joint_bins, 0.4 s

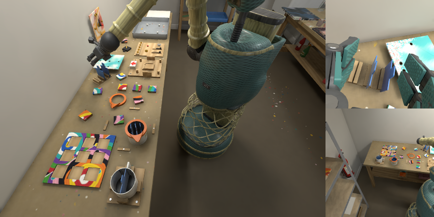R joints 161 -7 -14 113 124 40 106, 690 -466 169, 20 -72 -66, -96 -28 1, 70. Torso joints 397. Base. Camera 902 419 682, -41 -50 -76, -78 63 1

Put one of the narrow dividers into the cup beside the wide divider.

128 129 127 128 128 128 128 160 128 128 128 128
